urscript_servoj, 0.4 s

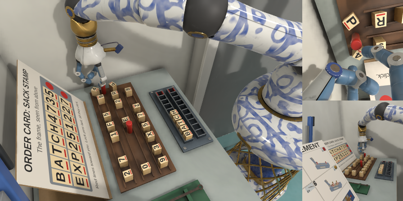R joints 13 65 -52 57 47 75 -104, 561 -352 73, 0 -1 -100, 68 74 -1, 36, tips 0 29 102, 21 13 147, -22 12 146. Torso joints 550. Base. Camera 627 233 568, -29 -62 -73, -91 42 1
servoj([0.2290, 1.1387, -0.9047, 1.0019, 0.8248, 1.3133, -1.8091])
rq_move(190)
set_thumb([0.000, 0.029, 0.102])
set_index([0.021, 0.013, 0.147])
set_middle([-0.022, 0.012, 0.146])
set_torso([0.550])
set_base([0.000, 0.000, 0.0000])

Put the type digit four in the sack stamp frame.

servoj([0.2322, 1.1595, -0.8941, 0.9807, 0.8282, 1.3049, -1.7943])
set_thumb([0.000, 0.028, 0.102])
set_index([0.022, 0.013, 0.147])
set_middle([-0.022, 0.012, 0.147])
set_base([0.000, 0.000, 0.0001])
